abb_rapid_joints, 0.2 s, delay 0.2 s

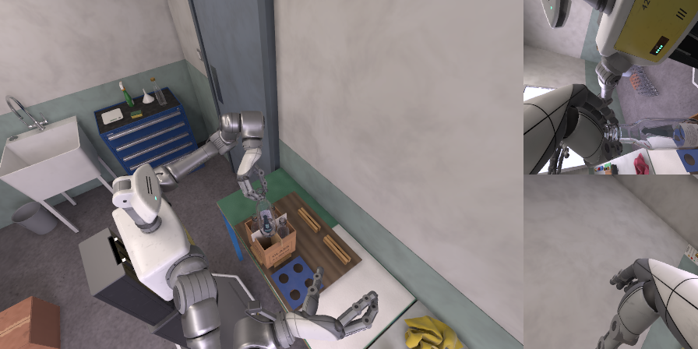R joints -28 60 91 139 -119 63 -72, 341 -521 578, 98 21 1, 20 -94 27, 104, tips 9 -10 133, 25 112 135, 7 113 135, -11 113 131. L joints 91 21 -26 106 124 -86 -64, 391 -155 518, 12 -57 -81, 98 19 1, 24, tips 15 -31 133, 25 -72 136, 6 -69 135, -12 -65 132. Torso joints 741. Base. Camera 126 -576 1135, 38 57 -73, 78 -62 -8
T_ROB_R: MoveAbsJ [-28.4,60.1,90.9,138.5,-119.2,63.1,-72.1], vmax, fine, tool0;
T_ROB_R: g_MoveTo 103.7;
T_ROB_R: Set_thumb [8.8,-10.0,133.1];
T_ROB_R: Set_index [24.9,112.3,134.9];
T_ROB_R: Set_middle [6.5,112.7,135.3];
T_ROB_R: Set_ring [-11.4,113.1,131.3];
T_ROB_L: MoveAbsJ [91.4,20.9,-25.6,105.8,123.7,-86.4,-64.4], vmax, fine, tool0;
T_ROB_L: g_MoveTo 23.7;
T_ROB_L: Set_thumb [15.4,-30.8,133.4];
T_ROB_L: Set_index [25.3,-71.9,135.7];
T_ROB_L: Set_middle [6.1,-69.5,135.2];
T_ROB_L: Set_ring [-11.5,-65.3,131.6];
Set_torso [741.2];
Set_base [0.0,0.0,0.0];

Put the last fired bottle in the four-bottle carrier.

T_ROB_R: MoveAbsJ [-28.4,60.1,91.0,138.5,-119.1,63.2,-72.1], vmax, fine, tool0;
T_ROB_R: Set_ring [-11.4,113.0,131.4];
T_ROB_L: MoveAbsJ [88.6,20.9,-27.0,109.1,123.7,-85.0,-65.9], vmax, fine, tool0;
T_ROB_L: g_MoveTo 8.8;
T_ROB_L: Set_thumb [16.4,-56.8,124.4];
T_ROB_L: Set_index [22.9,-53.6,129.6];
T_ROB_L: Set_middle [6.6,-60.5,131.3];
Set_base [0.0,-0.1,0.0];
